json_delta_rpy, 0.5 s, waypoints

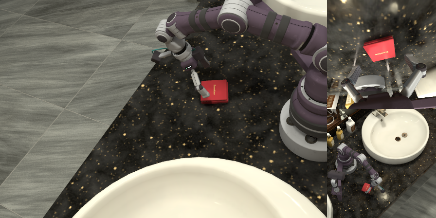R 192 -207 54, -38 15 -91, -35 -94 0, 92. Camera 352 445 780, -3 -64 -77, -95 26 -18

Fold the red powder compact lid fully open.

{"arm": {"position": {"x": 0.1, "y": -0.9, "z": -30.0}, "grip": 0.89}}
